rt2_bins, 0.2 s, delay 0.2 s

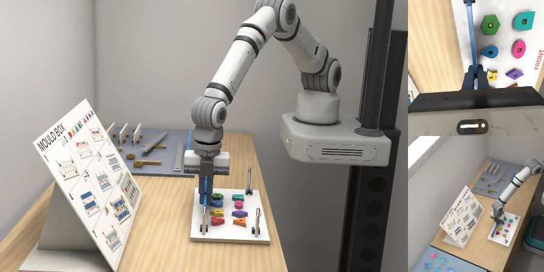R 432 520 42, 0 0 -100, -100 0 0, 6. Base. Camera 431 1720 537, 1 -96 -27, -100 -2 4

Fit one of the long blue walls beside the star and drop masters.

0 128 128 128 128 128 128 218 128 128 128
